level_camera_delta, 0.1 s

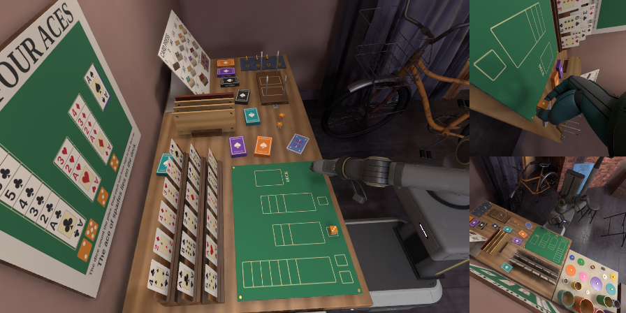R 246 651 478, 16 80 58, -96 0 27, 7, tips 13 26 104, 13 53 105, 6 38 53. Base. Camera 1524, -3 77 64, 100 4 0

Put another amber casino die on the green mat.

R500506438525477496493t501507498i502493498m500500500
